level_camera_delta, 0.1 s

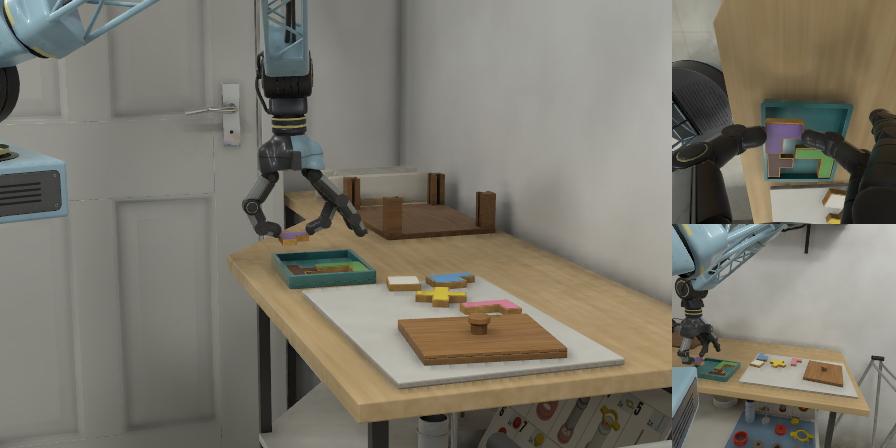R -76 376 1816, 3 100 1, 98 -3 22, 42, tips 0 -33 158, 30 113 165, 0 32 160, -30 113 165. Camera 438, 0 19 98, 100 1 0

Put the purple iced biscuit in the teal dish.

R499519503500499500485t500502499i500500500m500498499r500501500
